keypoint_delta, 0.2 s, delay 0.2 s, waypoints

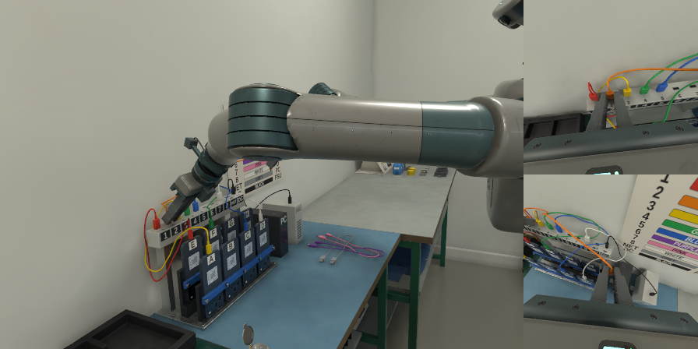R 21 225 1213, -61 77 19, 31 0 95, 12. L -254 307 957, -62 70 35, 49 0 87, 16. Base. Camera 566, -1 21 98, 100 5 0

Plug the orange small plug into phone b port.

R500500498504500514497500491 L499497500508502510497503491 B500501500
